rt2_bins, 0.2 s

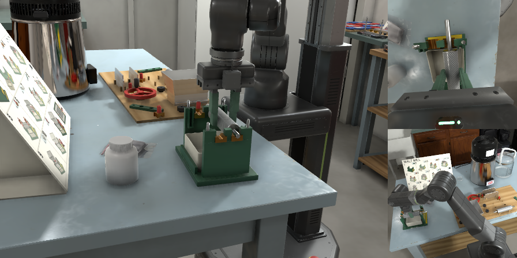R 432 444 936, 0 0 -100, -100 9 0, 31. Base. Camera 823 1241 1256, -35 -86 -36, -93 37 3

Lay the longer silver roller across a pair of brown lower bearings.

0 128 128 128 128 128 128 147 128 128 128
